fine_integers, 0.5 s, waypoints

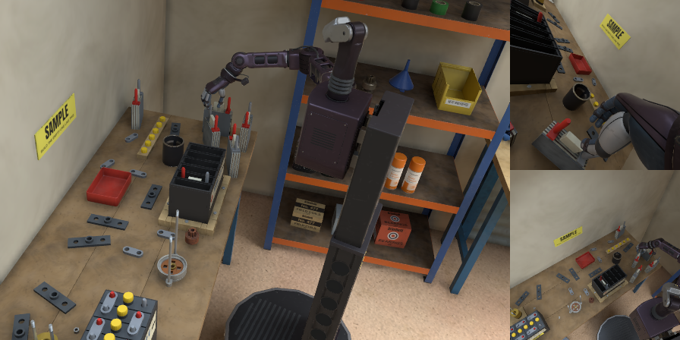R 552 -291 981, 0 0 -100, 70 72 -1, 28, tips 13 19 105, 17 60 106, 3 59 105, -10 60 102, -23 62 92. Base. Camera -167 1325 2011, 24 -77 -59, -91 -39 13
55172,-29100,98089,-11829,-29067,70,2758,1257,1926,10460,1745,5958,10555,309,5930,10535,-1044,6002,10229,-2349,6188,9197,0,0,0

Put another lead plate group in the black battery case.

54701,-29252,91403,-12093,-29001,10,2739,1270,1948,10473,1718,5974,10553,311,5937,10532,-1042,6008,10225,-2344,6206,9197,5,-2,1
